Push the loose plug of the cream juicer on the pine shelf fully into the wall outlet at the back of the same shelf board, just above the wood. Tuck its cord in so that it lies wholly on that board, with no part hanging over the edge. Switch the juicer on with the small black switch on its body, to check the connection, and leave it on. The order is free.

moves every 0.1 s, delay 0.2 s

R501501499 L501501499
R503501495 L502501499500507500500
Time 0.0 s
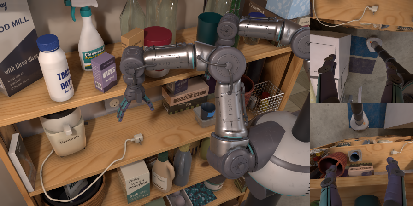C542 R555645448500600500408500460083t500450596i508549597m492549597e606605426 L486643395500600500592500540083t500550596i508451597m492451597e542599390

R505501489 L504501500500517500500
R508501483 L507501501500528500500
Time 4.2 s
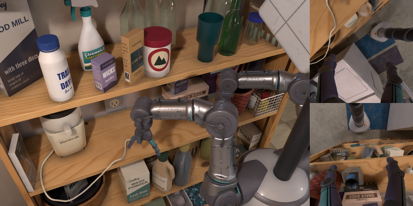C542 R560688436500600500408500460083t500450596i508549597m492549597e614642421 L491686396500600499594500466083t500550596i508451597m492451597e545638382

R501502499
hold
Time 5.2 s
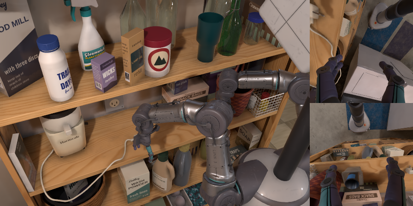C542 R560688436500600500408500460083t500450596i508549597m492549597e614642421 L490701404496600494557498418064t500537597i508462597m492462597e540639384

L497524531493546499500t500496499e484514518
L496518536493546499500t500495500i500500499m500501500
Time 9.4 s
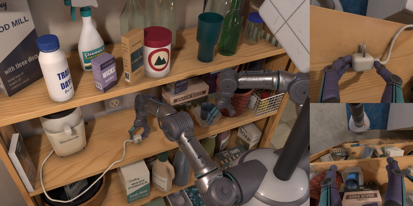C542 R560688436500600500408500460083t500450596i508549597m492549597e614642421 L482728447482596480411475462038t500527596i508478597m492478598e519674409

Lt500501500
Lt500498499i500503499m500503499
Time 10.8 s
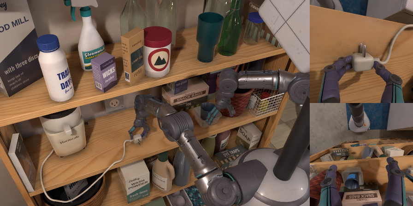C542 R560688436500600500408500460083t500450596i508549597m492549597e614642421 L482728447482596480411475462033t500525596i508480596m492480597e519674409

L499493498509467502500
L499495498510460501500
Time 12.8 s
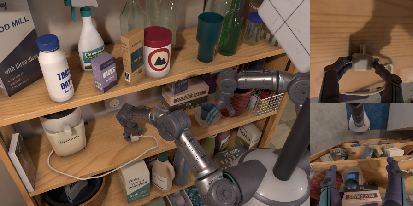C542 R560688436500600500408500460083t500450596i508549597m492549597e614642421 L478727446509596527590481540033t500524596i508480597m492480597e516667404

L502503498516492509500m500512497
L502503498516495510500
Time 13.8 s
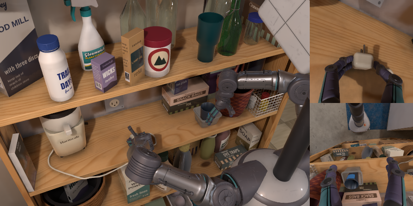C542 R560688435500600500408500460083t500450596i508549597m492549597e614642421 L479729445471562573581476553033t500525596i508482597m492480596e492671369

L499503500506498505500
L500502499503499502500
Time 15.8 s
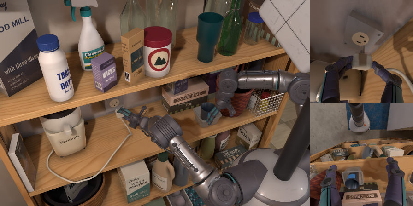C542 R560688436500600500408500460083t500450596i508549597m492549597e614642421 L465713465420515558530594516030t500523595i508482596m492480596e509670400

hold
L501500498
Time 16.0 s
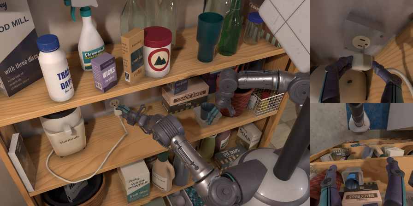C542 R560688436500600500408500460083t500450596i508549597m492549597e614642421 L462712469418512556521597510031t500523595i508482596m492480596e511672403

hold
hold
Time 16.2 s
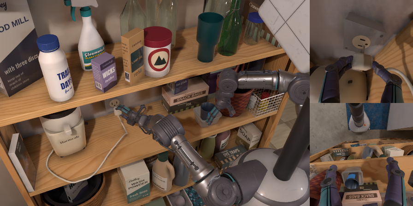C542 R560688436500600500408500460083t500450596i508549597m492549597e614642421 L462712469418512556521597510031t500523595i508482596m492480596e511673403

L499499504499493501500
L499498508499488503500
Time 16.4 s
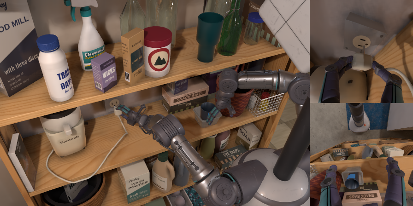C542 R560688436500600500408500460083t500450596i508549597m492549597e614642421 L462712469418512556521597510031t500523595i508482596m492480596e511672403

L501500508499492502500
L500500506
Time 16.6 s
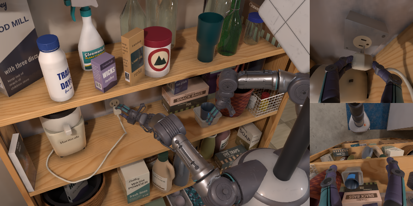C542 R560688436500600500408500460083t500450596i508549597m492549597e614642421 L462712470414511551519598511031t500523595i508482596m492480596e512673405

L498500505
L497501505
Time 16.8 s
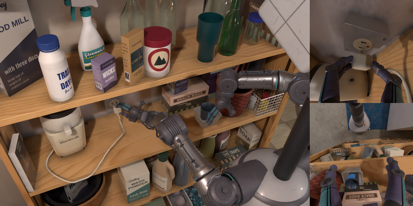C542 R560688436500600500408500460083t500450596i508549597m492549597e614642421 L462712471412511547517598511031t500523595i508482596m492480596e514676407

L497501505
L498500506
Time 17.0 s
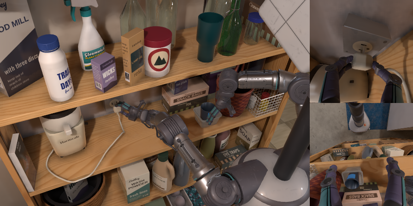C542 R560688436500600500408500460083t500450596i508549597m492549597e614642421 L461711473412511546518598511031t500523595i508482596m492480596e515677408

L498501507
L497501508
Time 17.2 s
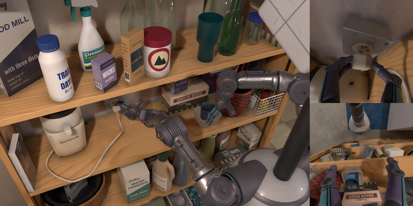C542 R560688435500600500408500460083t500450596i508549597m492549597e614642421 L460711474412511546517598511030t500523595i508482596m492479596e515679409

L496501509
L496501509
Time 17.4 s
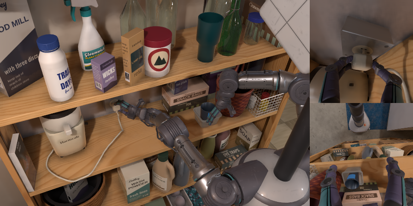C542 R560688435500600500408500460083t500450596i508549597m492549597e614642421 L460711475412511546517598511030t500523595i508482596m492480596e515681410

L496501509
L496501510
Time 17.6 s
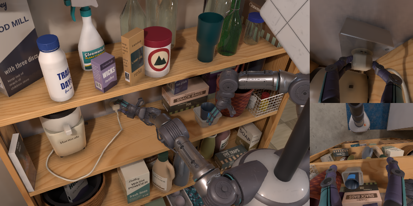C542 R560688435500600500408500460083t500450596i508549597m492549597e614642421 L459711476412511546517598511030t500522595i508482596m492479596e515683410

L495501511500500500500m500534483
L495502511
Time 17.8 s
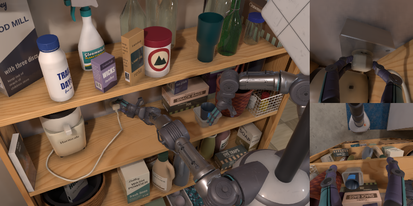C542 R561688434500600500408500460083t500450596i508549597m492549597e613642421 L459711477412510546517598511030t500523595i508482596m492480596e516685411

hold
L497502508
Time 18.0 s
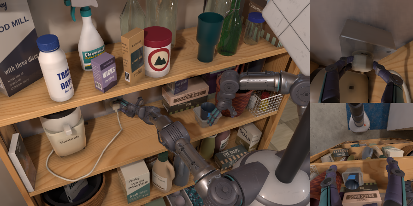C542 R561688434500600500408500460083t500450596i508549597m492549597e614642421 L459711478412510546517598511030t500523594i508483596m492480596e516687411

hold
hold
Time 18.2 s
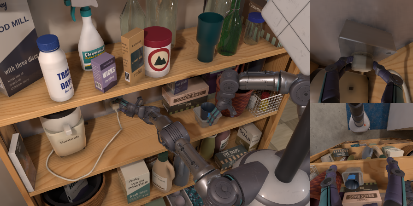C542 R560688434500600500408500460083t500450596i508549597m492549597e614642421 L459711478412510546517598511030t500523594i508483596m492480596e516688412

L499502505
L500502501
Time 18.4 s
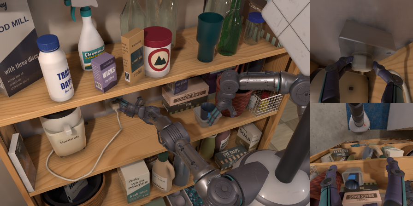C542 R560688434500600500408500460083t500450596i508549597m492549597e614642421 L459711478412510546517598511030t500523594i508483596m492480596e516688412

L501502499
L502501497
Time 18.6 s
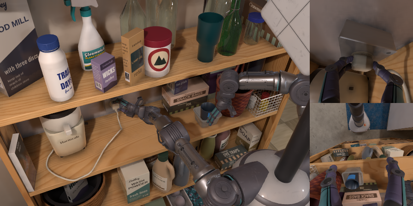C542 R560688435500600500408500460083t500450596i508549597m492549597e614642421 L459711478412510546517598511030t500523594i508483596m492480596e516687412

L502501497
hold
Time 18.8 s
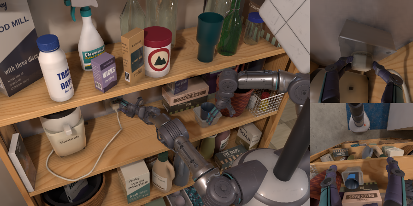C542 R560688436500600500408500460083t500450596i508549597m492549597e614642421 L459711478412510546517598511030t500523594i508483596m492480596e516685411

L502501498
hold
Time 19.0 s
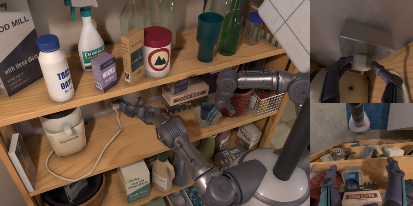C542 R560688436500600500408500460083t500450596i508549597m492549597e614642421 L459711478412510546517598511030t500523594i508482596m492480596e516684411

Lt500469485i500525489m500527489
Lt500488497i500509498m500510498
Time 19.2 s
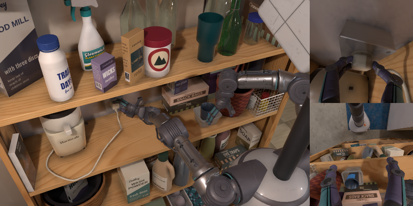C542 R560688436500600500408500460083t500450596i508549597m492549597e614642421 L459711478412510546517598511030t500523594i508483596m492480596e516683411

Lt500501500i500500501m500500501
Li500500499m500499500
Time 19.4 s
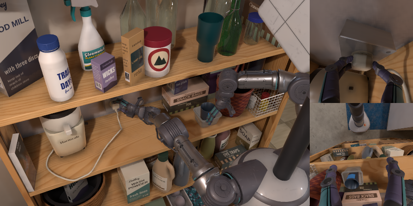C542 R560688436500600500408500460083t500450596i508549597m492549597e614642421 L459711477412510546517598511031t500523594i508482596m492479596e516683411

Lt500501500i500500499
Li500500499m500500499
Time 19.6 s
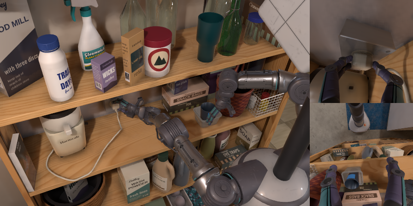C542 R560688436500600500408500460083t500450596i508549597m492549597e614642421 L459711477412510546517598511034t500525595i508480597m492478597e516683411

Lt500502500i500498500m500499500
Lt500507500i500492500m500494500
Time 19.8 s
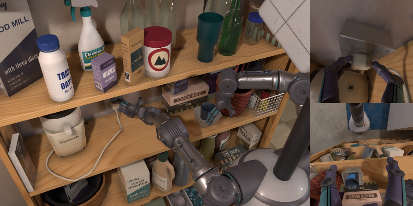C542 R560688436500600500408500460083t500450596i508549597m492549597e614642421 L459711477412510546517598511036t500525595i508480596m492477597e516683411

Lt500510501i500487500m500489500
Lt500507501i500490500m500491500
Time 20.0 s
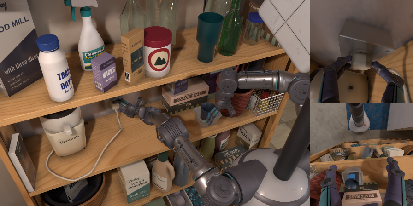C542 R560688436500600500408500460083t500450596i508549597m492549597e614642421 L459711477412511546517598511038t500526595i508478596m492476597e516683410

Lt500503501m500495500
Lm500499500
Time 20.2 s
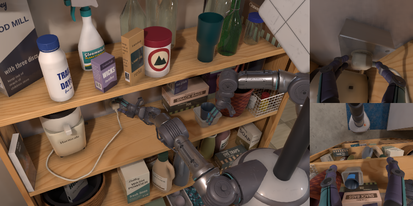C542 R560688436500600500408500460083t500450596i508549597m492549597e614642421 L459711477412511546517598511051t500532595i508471597m492470597e516683410

hold
hold
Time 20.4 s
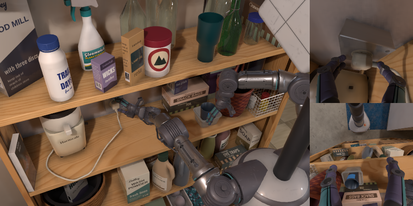C542 R560688436500600500408500460083t500450596i508549597m492549597e614642421 L459711477412511546517598511055t500534596i508468597m492467597e516683410

L502501498
L507501491500500501500
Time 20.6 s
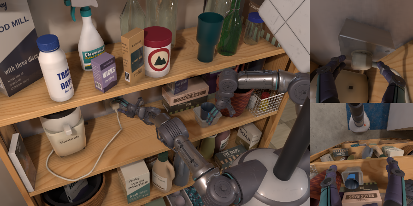C542 R560688436500600500408500460083t500450596i508549597m492549597e614642421 L459711477412511546517598511055t500534596i508468597m492467597e516683410

L511500483500499502500
L503499474498497505500
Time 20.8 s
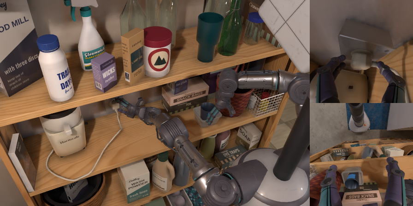C542 R560688436500600500408500460083t500450596i508549597m492549597e614642421 L460712477412510546517598511055t500534596i508468597m492467597e516683410

L490500468497495507500
L475500470497494508500
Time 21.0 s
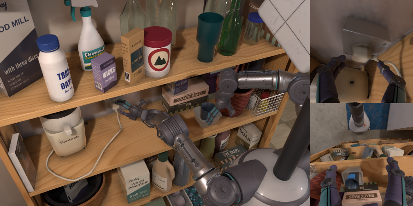C542 R560688436500600500408500460083t500450596i508549597m492549597e614642421 L462711472411509545515598510055t500534596i508468596m492467597e515679409

L465500475496494508500
L464500478496495507500
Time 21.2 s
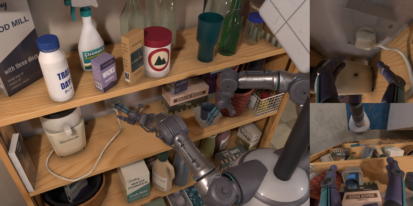C542 R560688436500600500408500460083t500450596i508549597m492549597e614642421 L458711465409505541509599508055t500534596i508468596m492467597e514676407

L467500481497495506500
L474499484498495506500
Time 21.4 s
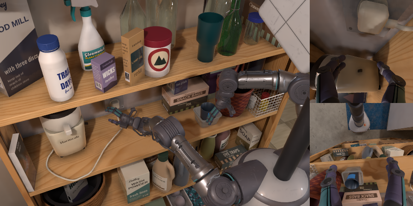C542 R560688436500600500408500460083t500450596i508549597m492549597e614642421 L450711460407501537503600505055t500534596i508468596m492467597e511677406

L481500487498497505500
L490500493
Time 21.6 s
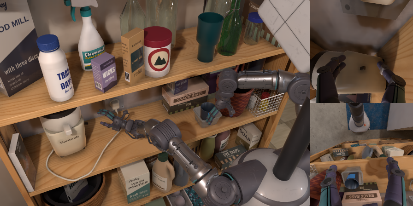C542 R560688436500600500408500460083t500450596i508549597m492549597e614642421 L443711456406497533498600503055t500534596i508468596m492467597e509679404

hold
L501500499500499500500
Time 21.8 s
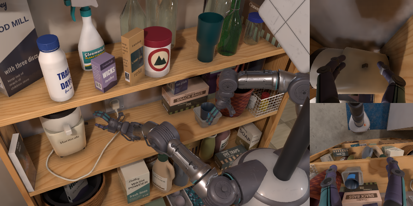C542 R560688436500600500408500460083t500450596i508549597m492549597e614642421 L439711454405495532495600502055t500534596i508468596m492467597e507681404

hold
hold
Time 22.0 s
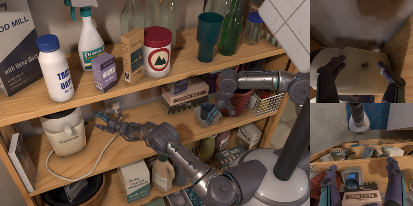C542 R560688436500600500408500460083t500450596i508549597m492549597e614642421 L439711454405495532495600502055t500534596i508468597m492467597e507682403

hold
L491500495
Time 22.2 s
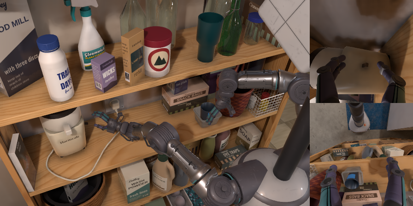C542 R560688436500600500408500460083t500450596i508549597m492549597e614642421 L439711454405495531495600501055t500534596i508468596m492467597e507682403

L482499491
L483498491
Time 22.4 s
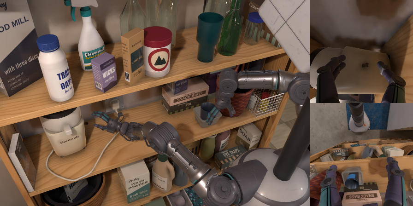C542 R560688436500600500408500460083t500450596i508549597m492549597e614642421 L439710454405495531495600502055t500534596i508468596m492467597e507682403

L488496494
L494494496
